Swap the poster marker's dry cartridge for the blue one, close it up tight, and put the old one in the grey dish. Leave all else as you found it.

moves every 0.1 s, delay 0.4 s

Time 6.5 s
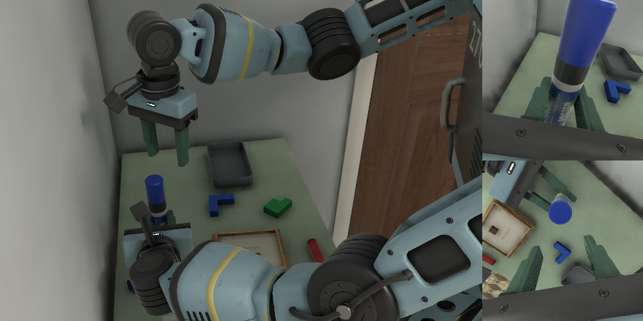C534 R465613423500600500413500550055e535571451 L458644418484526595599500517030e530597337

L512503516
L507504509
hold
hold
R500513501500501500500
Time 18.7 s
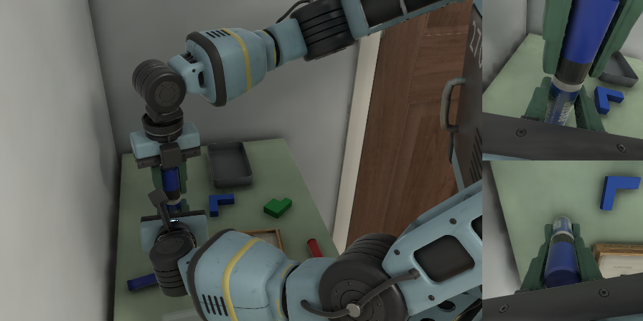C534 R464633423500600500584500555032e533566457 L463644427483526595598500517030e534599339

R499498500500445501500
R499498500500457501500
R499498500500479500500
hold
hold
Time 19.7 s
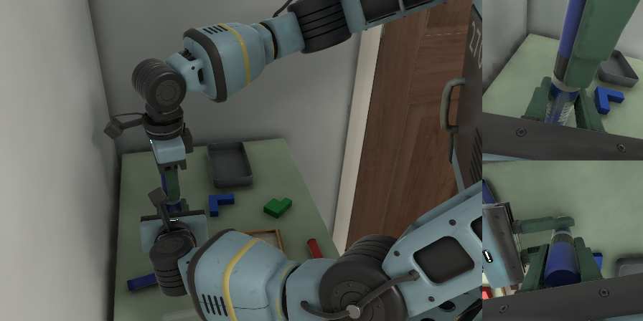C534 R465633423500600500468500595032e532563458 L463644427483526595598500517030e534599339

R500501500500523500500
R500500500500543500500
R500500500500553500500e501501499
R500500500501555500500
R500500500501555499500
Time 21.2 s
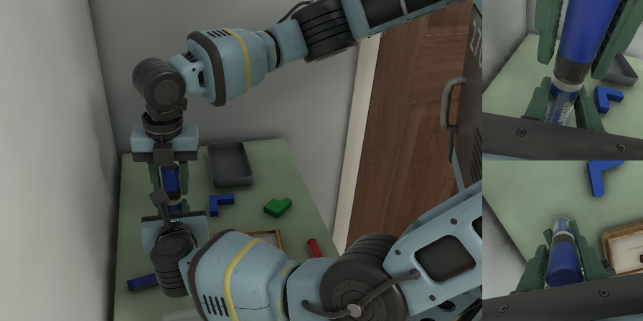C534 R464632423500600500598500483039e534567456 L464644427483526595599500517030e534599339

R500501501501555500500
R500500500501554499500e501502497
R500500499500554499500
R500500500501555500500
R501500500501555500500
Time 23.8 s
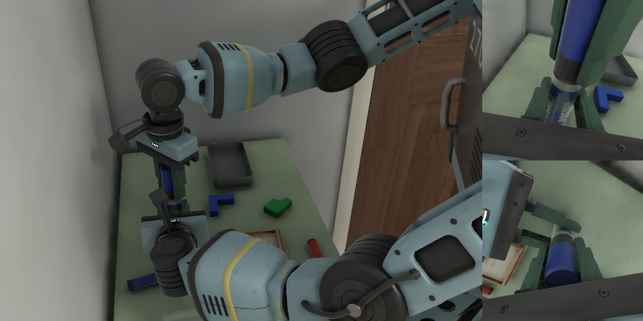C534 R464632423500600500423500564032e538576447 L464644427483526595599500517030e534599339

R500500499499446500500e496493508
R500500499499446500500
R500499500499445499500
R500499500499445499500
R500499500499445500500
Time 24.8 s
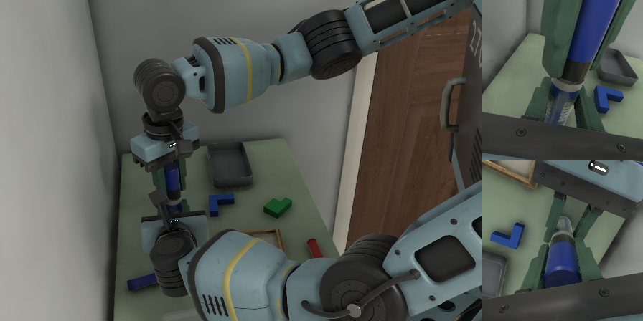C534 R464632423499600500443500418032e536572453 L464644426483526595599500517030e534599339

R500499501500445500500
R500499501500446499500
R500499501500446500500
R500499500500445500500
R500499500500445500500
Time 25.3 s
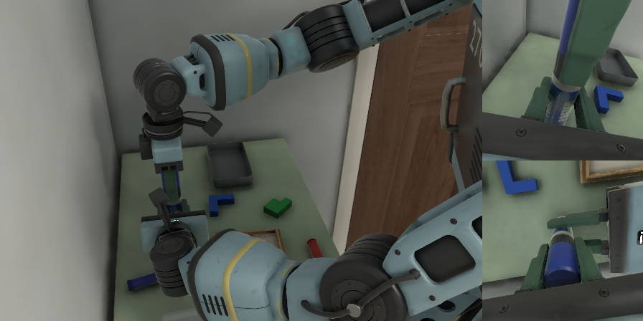C534 R464632423499600500541501409032e534569455 L464644427483526595598500517030e534599339

R499499500500445500500
R499499501500446500500
R499498501500446500500
R499498501500445500500
R499499501500445501500e497493504
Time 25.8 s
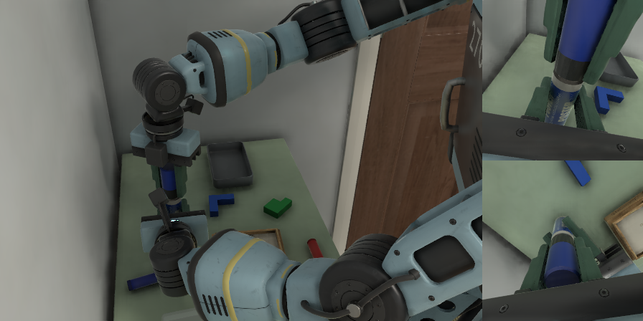C534 R464632423500600500599500487032e533567456 L464644427483526595598500517030e534599339

R499499500500445501500
R499498501500445501500
R499498500500446501500
R499499500499446501500
R499499500499449501500
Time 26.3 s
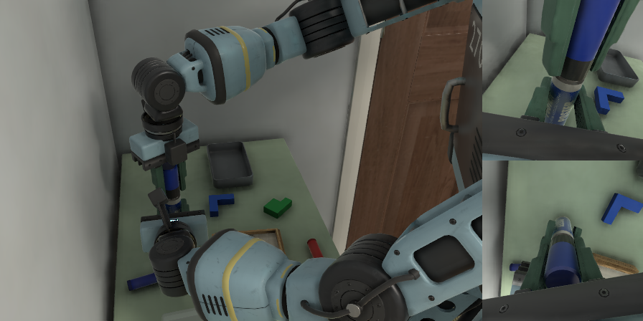C534 R464632423500600500563500578032e532564458 L463644427483526595598500517030e534599339

R499498500500468500500
R499498500500488500500
hold
hold
R499499500500501501514
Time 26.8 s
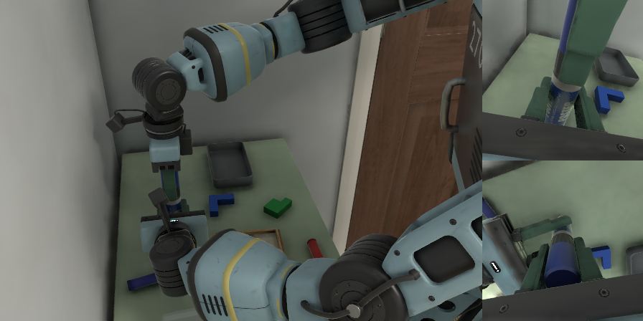C534 R465632423500600500473500596032e532563458 L463644427483526595598500517030e534599339

R499499500500501501507
hold
hold
R500500500500504499500
R500500500500522499500
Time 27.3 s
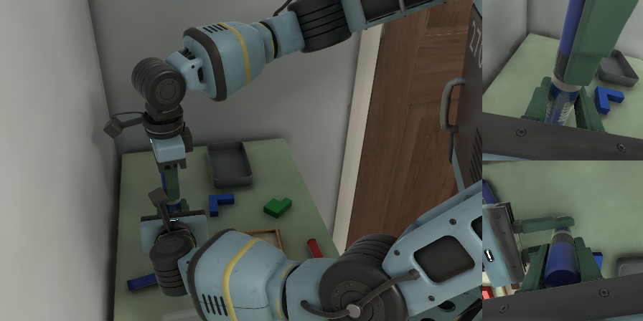C534 R464632423499600500468500595040e532563458 L464644427483526595599500517030e534599339

R500500499500543500500
R500501500500553500500e501502501
R500500500501555500500
R500499500501555499500
R501500499500554499500
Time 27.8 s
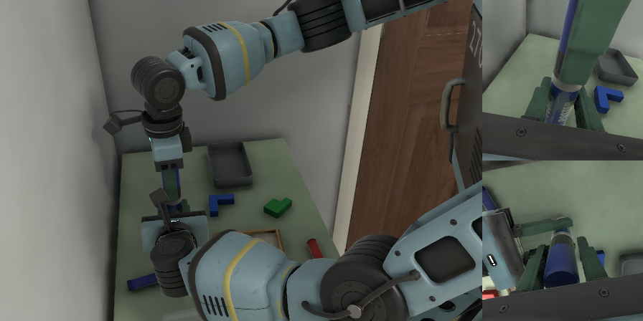C534 R464632423500600500491500600039e532564458 L464644427483526595599500517030e534599339

R500501501500554500500
R500501501501555500500
R500500500501555499500
R500500499500554499500
R500500500501554500500e501502499
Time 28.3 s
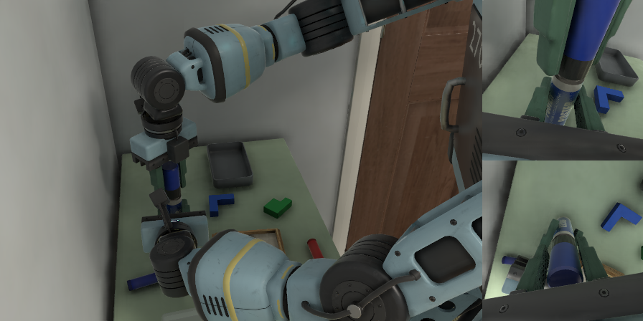C534 R464632423500600500580500560039e533566457 L464644427483526595599500517030e534599339

R500500500501555500500
R500500500500555500500
R501501500500555499500
R501500500501555499500
R500500500501554499500
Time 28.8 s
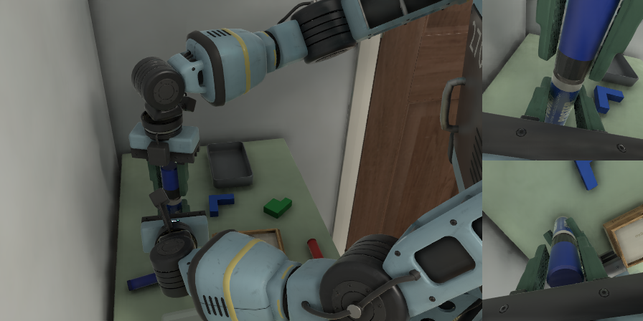C534 R464632423500600501593500463039e534568456 L464644427483526595599500517030e534599339

R500500500501554500500
R500501500501555500500e502503498
R500501500500555500500
R500500500500554500500
R500500500501554499500
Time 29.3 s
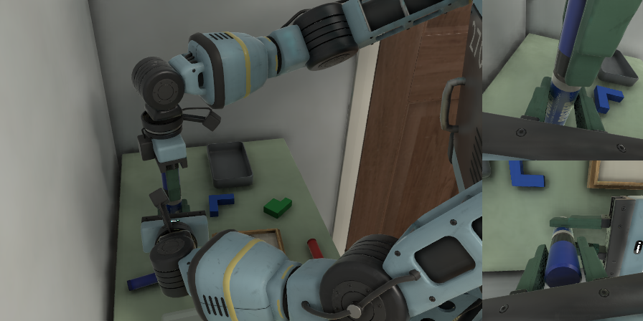C534 R464632423500600500517500401039e535570453 L464644427483526595599500517030e534599339

R500500499501555499500
R500501500501555500500
R500501500501554500500
R500500500500554500500e502503498
R500500500500555500500
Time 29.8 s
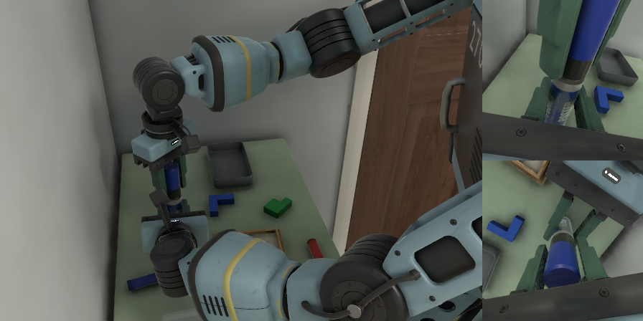C534 R464632423501600500425500434039e536572451 L464644427483526595599500517030e534599339

R500500501501555500500
R501501499501551499500
R500500499501532499500
R500500500500511500500
hold
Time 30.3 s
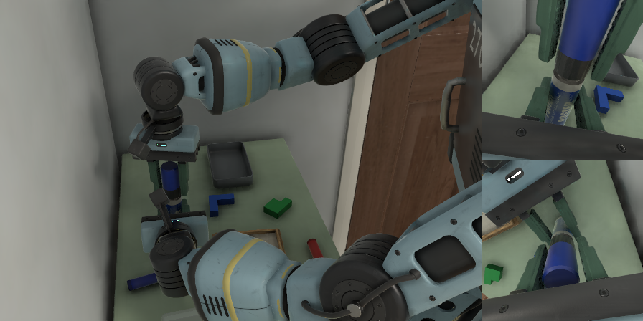C534 R464632423500600499405500531039e537575449 L464644427483526595599500517030e534599339

hold
R499500500500500500461
hold
hold
hold
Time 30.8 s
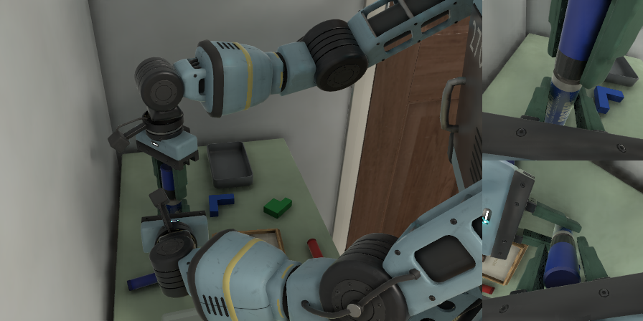C534 R464632423500600499423500564039e538575448 L464644427483526595599500517030e534599339

R500500500500496500500
R500499500500479500500
R500499500499461500500
R500499500499453500500
R500499500499451500500
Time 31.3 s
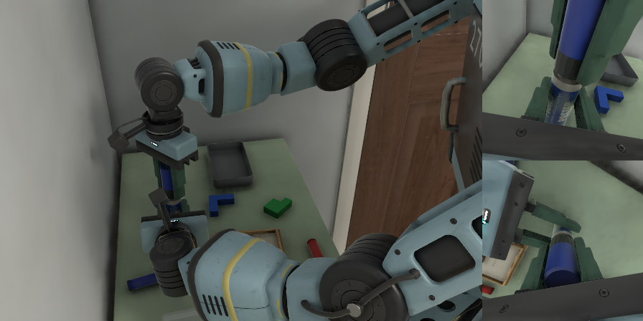C534 R464632423500600500423500564032e538575448 L464644427483526595599500517030e534599339

R500499500499451500500e496494507
R500499500499451500500
R500498500499450500500
R500498500500450500500
R500498499500451500500
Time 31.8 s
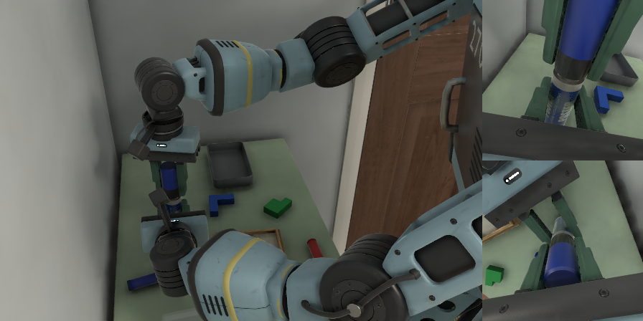C534 R464632423500600500400500494032e537574451 L464644427483526595599500517030e534599339

R500498500499454500500
R500497500499471499500
R500496500500490499500
R500498500
hold
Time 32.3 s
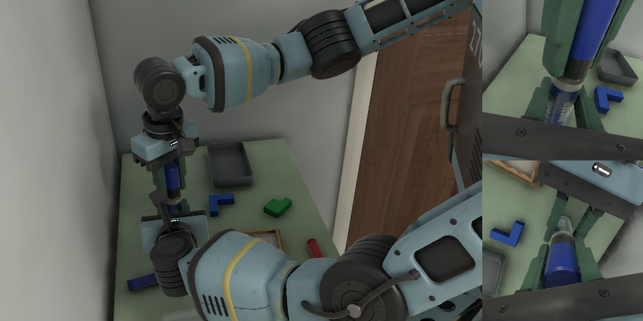C534 R464632423500600500444500417032e536572453 L464644427483526595599500517030e534599339

hold
R500486500500505500500
R502473500500510500500e498496511
R511476502500514500500
R524489503500516500500
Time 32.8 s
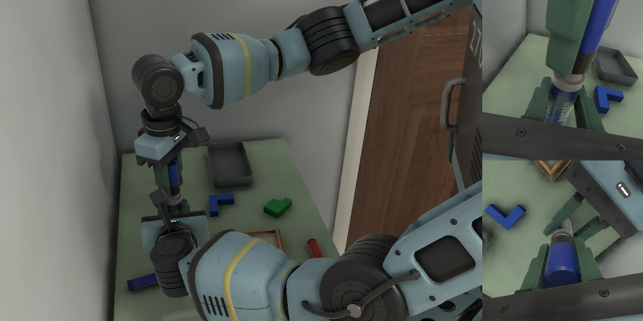C534 R464630423500600500459500409032e535571453 L464644427483526595599500517030e534599339

R533500504500518499500
R537509504500518499500
R535520503500518499500
R530530503500518499500
R523539502501518499500
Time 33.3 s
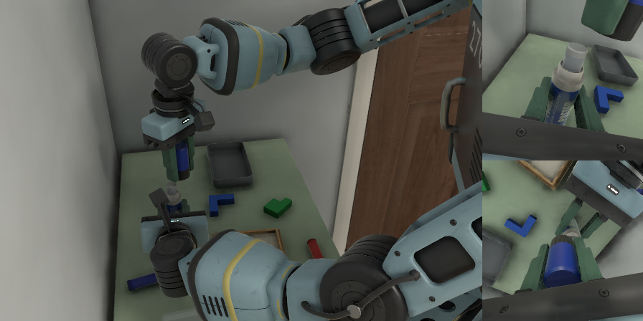C534 R473622424500600500437500422032e540577462 L464644427483526595599500517030e534599339

R518546502501517500500
R515549501500516500500e520519499
R514547501500516500500e518516498
R509535501500514500500
R503521500500512501500
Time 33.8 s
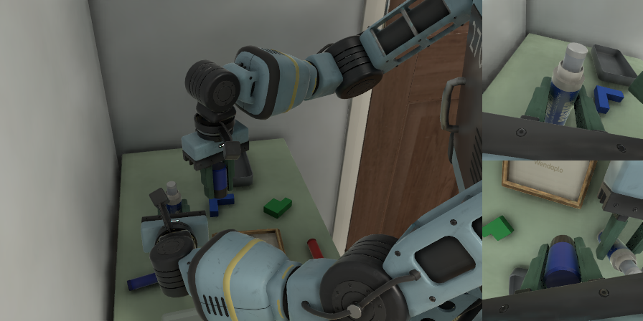C534 R488639426501600500415501447032e553592466 L464644427483526595599500517030e534599339

R500510500
R500504500500502500500
R500500500
hold
R500500500500500500515
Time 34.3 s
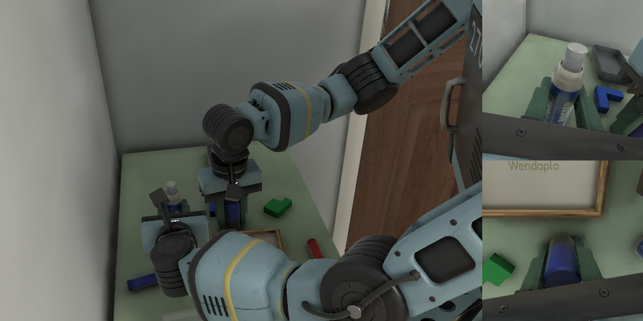C534 R492655426500600500405500468032e559597464 L464644427483526595599500517030e534600339

R500500500500500500512
hold
hold
R500497500
R500478499495502498500
R499459498490504497500
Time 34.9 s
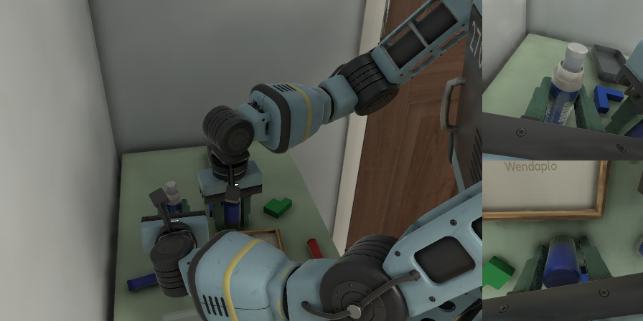C534 R492655426500600500405500469044e559597464 L464644427483526595599500517030e534599339

R496457498487505497500
R494467499485506496500
R491479501484507496500
R489487502483508496500
R488492503483508497500
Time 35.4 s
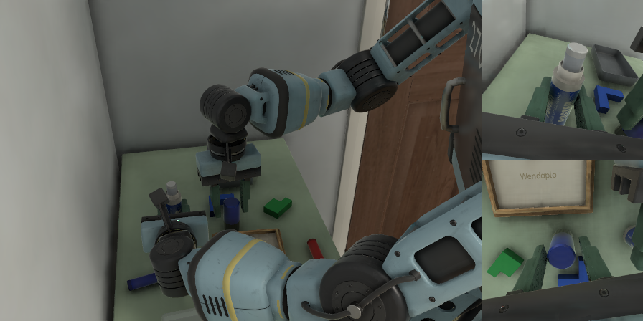C534 R491642425503599487404499473044e558596467 L464644427483526595599500517030e534599339

R487493502483508497500
R486493502484507498500
R486492502484507499500
R486492503484508499500
R486492503483508499500
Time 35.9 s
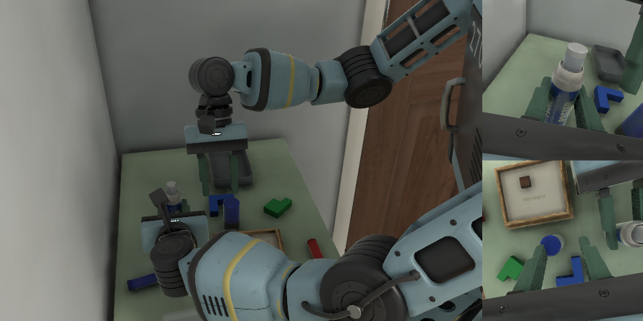C534 R486634426506590457401500487044e557595467 L464644427483526595599500517030e534600339

R486491503483508500500
R486491504484508501500
R485491504484508502500
R485491504484507502500
R485491504483507502500
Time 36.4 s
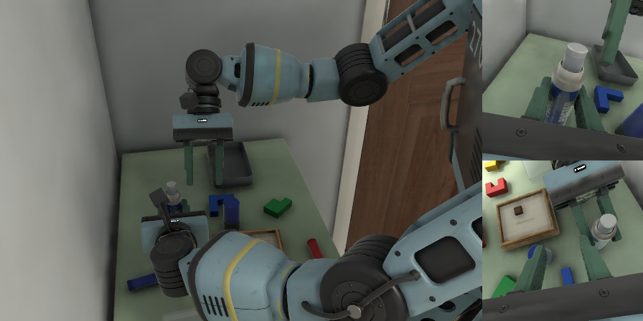C534 R478630428500572431400501501044e555593467 L464644427483526595599500517030e534599339

R485491504483508502500
R485491504484508503500
R486491505485507503500
R491495503491505502500
hold
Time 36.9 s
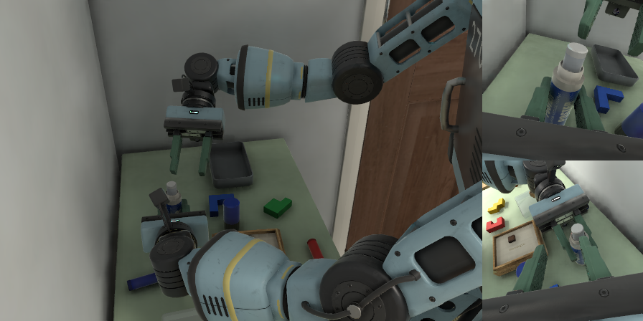C534 R470625430487548413401500515044e553592466 L464644427483526595599500517030e534599339

hold
hold
R499506492
R497512483
R496513478
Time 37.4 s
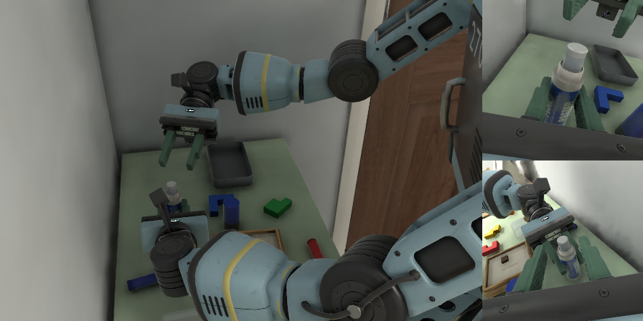C534 R466623431479535409402500522044e552590466 L464644427483526595599500517030e534599339

R496510480
R497505488
hold
R500500500500500500500
hold
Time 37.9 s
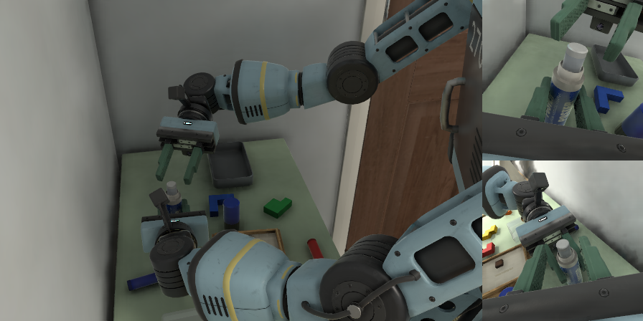C534 R465627423479535409402500522044e550590461 L464644427483526595599500517030e534599339

R500501500500500500460
R500500500500500500460
R500500500500500500463
R500500500
hold
hold
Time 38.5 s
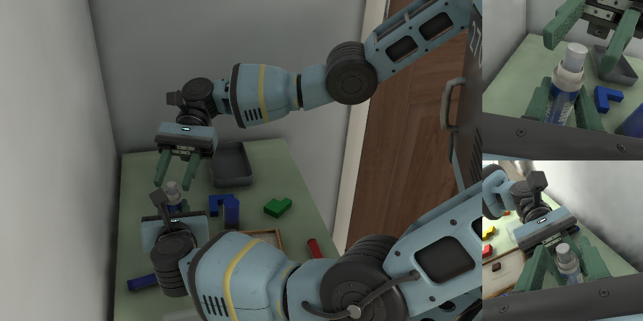C534 R464628422479535409402500522029e550589461 L464644427483526595599500517030e534599339

R500497500
R500482500
R499465501
R500458501e505503506
R500457500e503500507
R501457501500499499500e500498506
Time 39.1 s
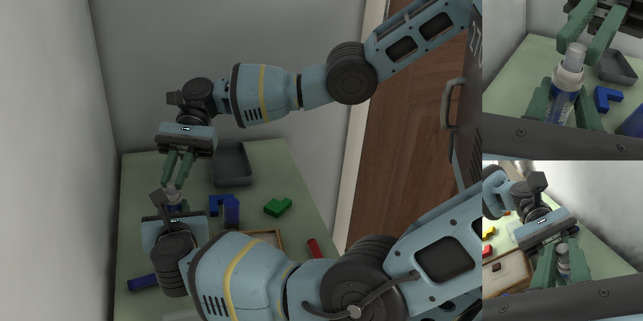C534 R464626422479535409402500522016e551591461 L464644427483526595599500517030e534600339

R502461502502498499500
R506480506508496498500
R510501510514494498500
R512513511516493497500
R512515512517492497500
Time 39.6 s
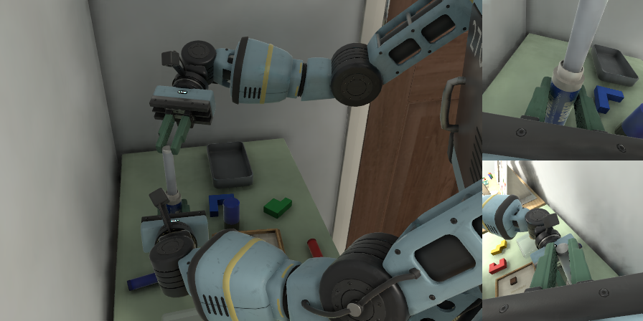C534 R465604423480536409402500522016e552591464 L464644427483526595599500517030e534599339

R512515512517492498500
R512516513517493499500
R511516513517493499500
R511515513517493499500
R512515513517493500500
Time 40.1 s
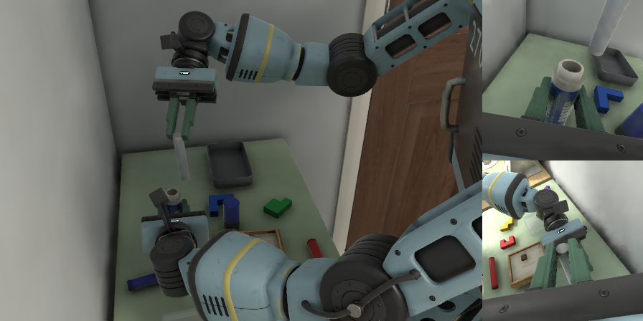C534 R470606428492560420401500510016e550587470 L464644427483526595599500517030e534599339

R512515513517492500500
R512515513518492500500
R512515514518493501500
R512515514517493502500
R512515514517493502500
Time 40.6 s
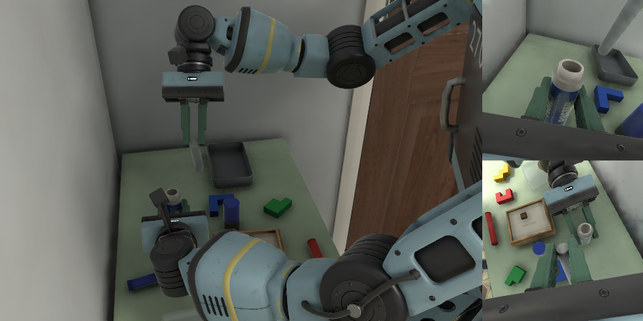C534 R477614435501582442400500497016e551586474 L464644427483526595599500517030e534599339

R512515513517493502500
R512515513517493503500
R511514513516493504500
R511514514516492504500
R511514514517493504500
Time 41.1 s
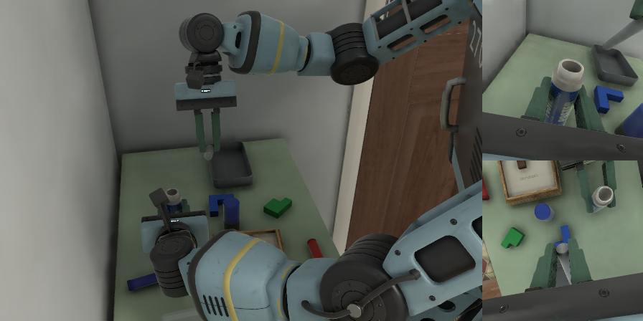C534 R483622442505596472401500483016e553587478 L464644427483526595599500517030e534599339

R511514513517493504500
R511514513517493505500
R511513513516493506500
R511513513516493506500
R510512512515493506500
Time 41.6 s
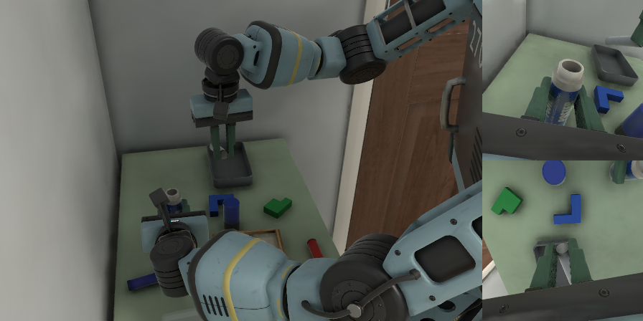C534 R489630450499600504405500470016e558589482 L464644427483526595599500517030e534599339

R506507507509496504500
hold
hold
hold
R497512511
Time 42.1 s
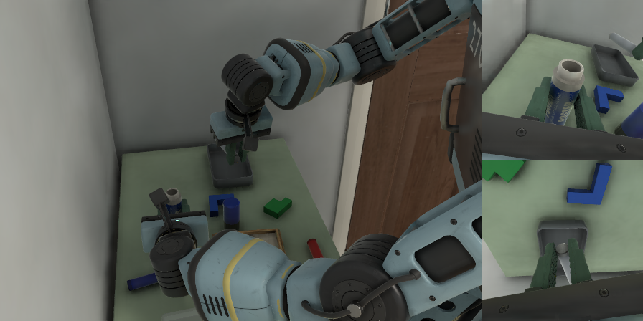C534 R495637456486594531409500458016e564591486 L464644427483526595599500517030e534599339

R493523522e504498507
R494531521e504500505
R496531513
R499528505
R499520501
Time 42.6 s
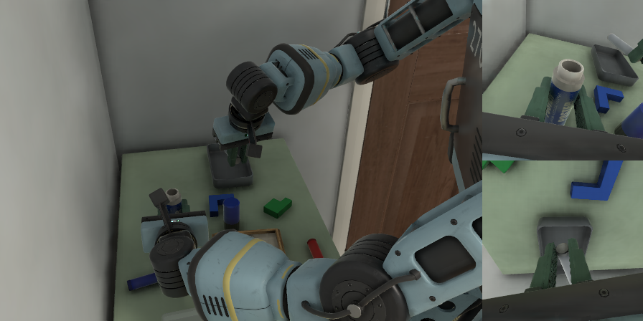C534 R494642461486594531409501458016e565591487 L464644426483526595599500517030e534599339

R500511500
hold
R500502500500500500500
hold
R500502500500500500519 L500500500500500500526
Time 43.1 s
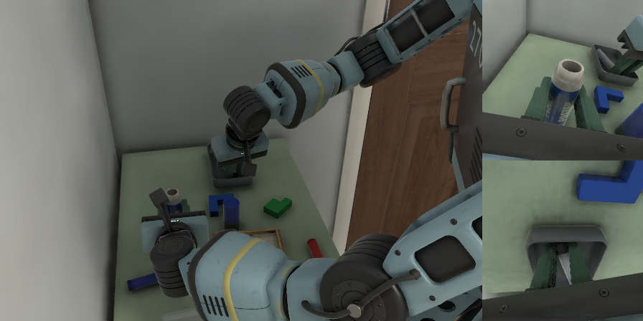C534 R492654464486594532409500458016e566593486 L464644426483526595599500517030e534599339

hold
hold
hold
R500497499 L500499498
R500479498 L502496488
R498460496500498500500 L504493476
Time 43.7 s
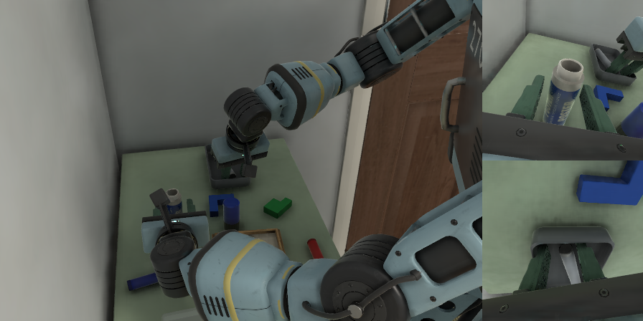C534 R492654464485594532409500458035e566593486 L464644427483526595599500517056e534599339

R495461487500491500500 L505492469
R493475478500485500500e489491501 L507493468
R491487473501482500500 L509495467e512507464
R490491473501482500500 L511496465e513506464
R491494471500482500500 L512498464
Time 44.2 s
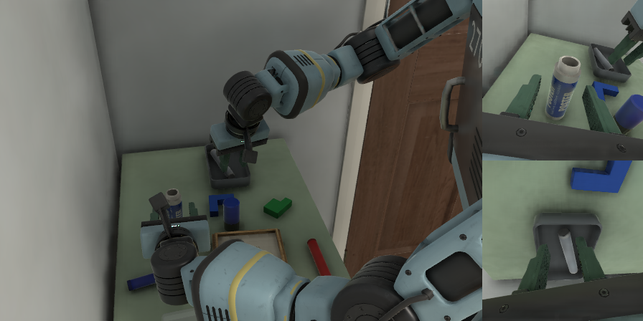C534 R491642462483594531412500453035e565591488 L465642418483526595599500517056e538603330

R490493471500481500500 L513497464
R491495472500481500500 L513498464
R491495472500482501500 L513499464
R491497472500482501500 L512498464
R491499472500482500500 L512498464
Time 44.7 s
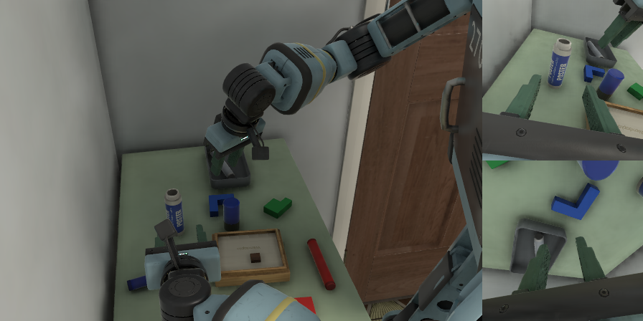C534 R487637446474593524433500426035e559588485 L471639399483526595598500517056e546606311

R491500472500482500500 L512498464
R491501471500481501500e490495491 L512499467
R492503472500481501500e491495491 L508499479
R492504472499482501500e491496489
R492507472499482500500
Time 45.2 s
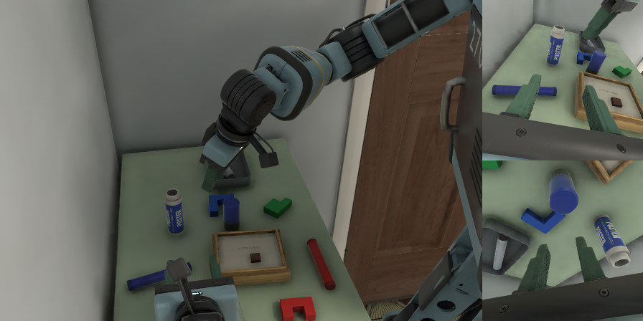C534 R482635431466593514462501408035e554587479 L478638380483526595598500517056e555605296

R492508472500482500500
R492508471500482501500
R492509471499482501500
R492510471499482501500
R493510471500481501500
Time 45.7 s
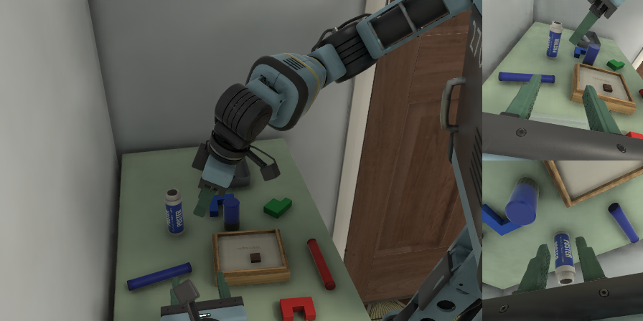C534 R478638416463593502496500400035e549585473 L480638374483526595599500517056e558605293

R493510471500481500500
R493509474499483500500
R496505484499490501500
hold
R500500500500500500500
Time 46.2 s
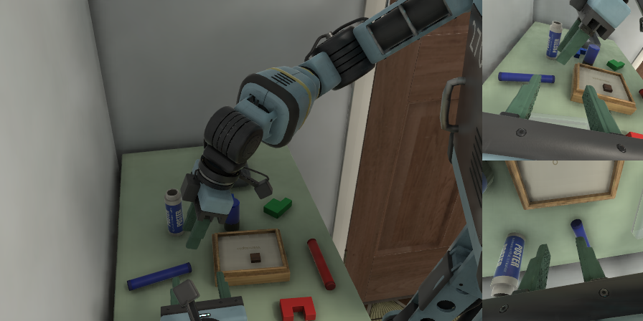C534 R473643400463592489530500405035e545584463 L480638374484526595599500517056e558605293

hold
hold
R500512500500499500500
R501524501e502504494
R501527500
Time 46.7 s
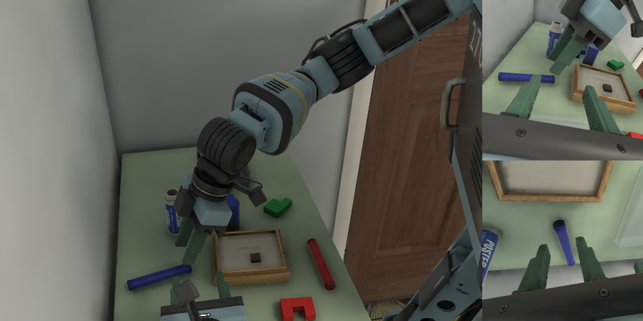C534 R472645396464592485539500408035e544583460 L480638374484526595599500517056e558605293

R500521500
R501513500
R500505500
hold
hold
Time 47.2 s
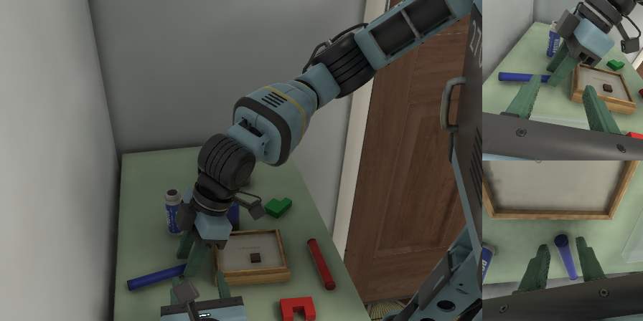C534 R472655396464592485540500408035e545585457 L480638374484526595599500517056e558605293

R500503500500500500465
hold
hold
hold
R500499502500500499500
